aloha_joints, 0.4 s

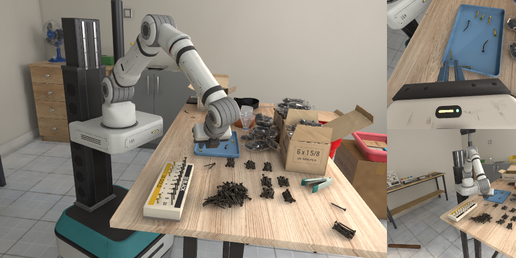R joints 19 47 81 18 94 20, 548 -91 48, -50 50 -71, 70 71 0, 12. Torso joints 339. Base. Camera 969 -876 412, -48 81 -33, 85 52 4
[0.325, 0.822, 1.413, 0.318, 1.636, 0.353, 0.11, 0.339, 0.000, 0.000, 0.000]

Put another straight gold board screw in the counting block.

[0.316, 0.811, 1.447, 0.320, 1.612, 0.353, 0.11, 0.339, 0.000, 0.000, 0.000]
